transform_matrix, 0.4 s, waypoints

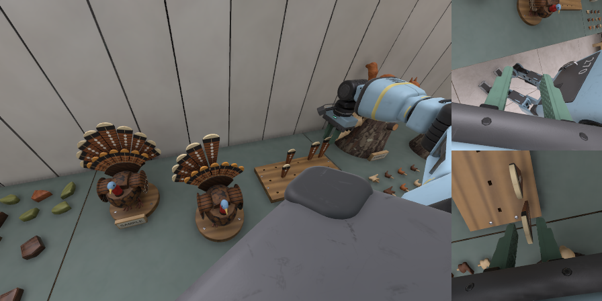R 309 -760 137, 0 0 -100, 91 -42 0, 26. L 329 257 410, 0 -70 -71, -72 -49 48, 37. Base. Head -40 42. Camera 146 -54 582, 57 -48 -66, -64 -77 0
right matrix: 0.416 0.909 0.003 0.309 0.909 -0.416 0.002 -0.760 0.003 0.002 -1.000 0.137; gripper: 0.026
left matrix: 0.691 -0.723 0.003 0.329 -0.512 -0.492 -0.704 0.257 0.510 0.485 -0.710 0.410; gripper: 0.037
base: 0.000 0.000 0.000
head: -0.697 0.725

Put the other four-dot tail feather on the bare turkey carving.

right matrix: 0.417 0.909 0.005 0.310 0.909 -0.417 0.001 -0.760 0.003 0.004 -1.000 0.136; gripper: 0.000
